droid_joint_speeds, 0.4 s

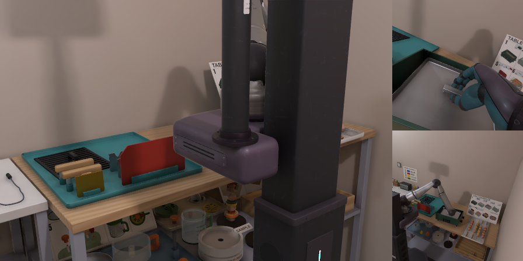R joints 38 64 -31 92 99 79 -122, 453 -322 106, 26 36 -90, 95 4 30, 9, tips 15 34 124, 24 58 126, 6 59 125, -10 43 56, -22 42 51. Torso joints 757. Base. Camera -650 665 520, 78 -56 -29, -59 -81 -1

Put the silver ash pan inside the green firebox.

[-0.20, 0.09, -0.13, -0.11, -0.12, -0.23, 0.31, 1.00, 0.000, 0.000, 0.000, 0.000, 0.000, 0.000, 0.000, 0.000, 0.000, 0.000, 0.000, 0.000, 0.000, 0.000, 0.000, -0.001, 0.000, 0.000, 0.000]
